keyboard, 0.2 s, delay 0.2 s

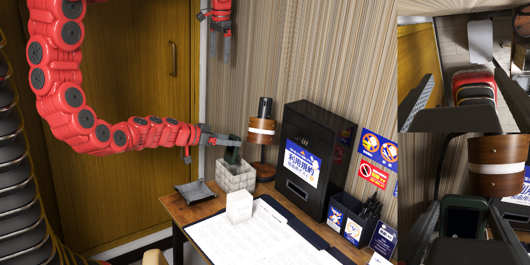R 117 629 1153, 88 31 35, 42 -17 -89, 61. L 81 425 1429, 0 100 0, 50 0 -87, 80. Camera 810, 0 46 89, 100 -1 0

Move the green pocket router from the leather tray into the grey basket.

R> d7 f22 j5 x11
